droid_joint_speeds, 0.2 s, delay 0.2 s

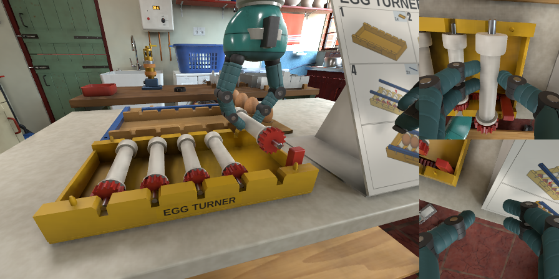R joints 102 70 -69 135 -103 74 -57, 428 -99 123, 32 23 -92, 83 -54 16, 32, tips 0 -25 145, 12 24 147, -12 24 146. L joints 118 52 -92 105 -79 76 21, 467 80 81, 0 1 -100, 59 -81 -1, 16, tips 0 17 145, 12 -16 147, -12 -16 146. Torso joints 424. Base. Head 22 25. Camera 187 35 170, 84 34 -42, 38 -93 0

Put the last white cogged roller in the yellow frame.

[0.00, 0.00, 0.00, 0.00, 0.00, 0.00, 0.00, 0.75, 0.000, 0.000, 0.000, 0.000, 0.000, 0.000, 0.000, 0.000, 0.000, -0.02, -0.03, -0.01, 0.02, -0.03, -0.03, 0.05, 0.99, 0.000, 0.000, 0.000, 0.000, 0.000, 0.000, 0.000, 0.000, 0.000, 0.000, 0.000, 0.000, 0.00, 0.00, 0.00]
